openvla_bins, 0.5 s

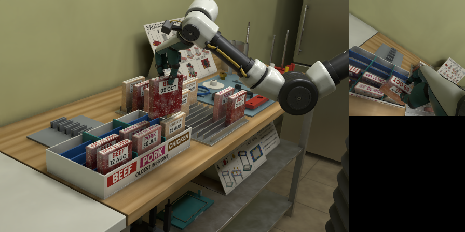R -22 -105 1240, -5 93 37, -69 -30 66, 8, tips 16 30 124, 15 62 125, 7 45 63, -10 43 56, -22 42 51. Base. Camera 638, 6 -92 -39

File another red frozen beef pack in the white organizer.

99 144 90 127 138 132 0 128 128 128 128 128 128 128 128 128 128 128 128 128 128 128 128 128 128
